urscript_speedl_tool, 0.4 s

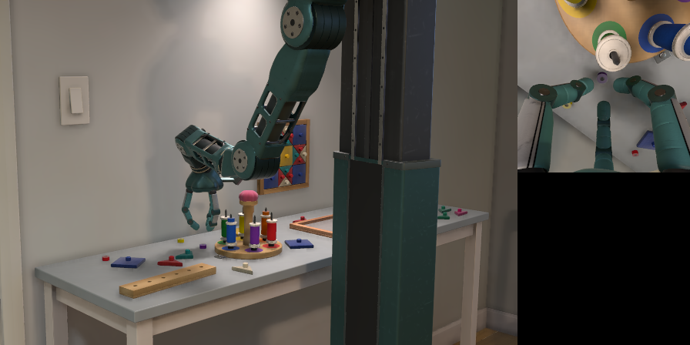R -142 413 1830, 1 100 -1, -39 0 -92, 29, tips 0 -23 152, 20 11 152, -19 11 152. Base. Camera 481, 0 15 99, 100 -1 0

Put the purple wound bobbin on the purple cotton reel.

speedl(in_tool([-0.016, 0.002, 0.049, 0.00, -0.01, -0.05]), a=5)
rq_move(204)
set_thumb([0.000, 0.000, 0.000])
set_index([0.000, 0.000, 0.000])
set_middle([0.000, 0.000, 0.000])
set_base([0.000, 0.000, 0.000])
